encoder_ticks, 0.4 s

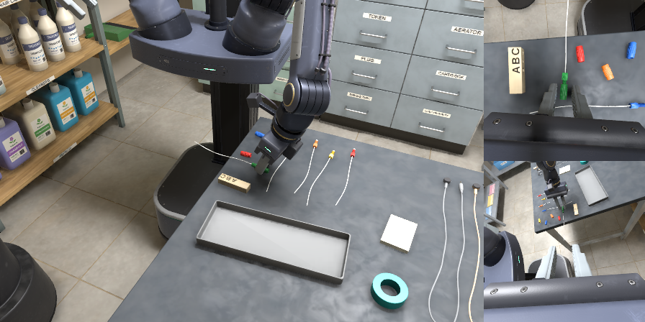R joints -23 26 -21 85 35 77 99, 478 -57 1120, -7 70 -71, 95 -16 -26, 25. L joints 18 46 -13 93 11 48 43, 443 311 800, -9 -36 -93, -97 24 0, 23. Torso joints 517. Camera 1110 507 1399, -71 -27 -65, -35 94 0
1789,2348,1805,3010,2450,2921,3178,25,2249,2567,1904,3105,2169,2590,2533,23,517

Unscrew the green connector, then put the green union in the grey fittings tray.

1789,2348,1805,3010,2450,2921,3178,25,2252,2576,1906,3101,2170,2584,2530,0,517
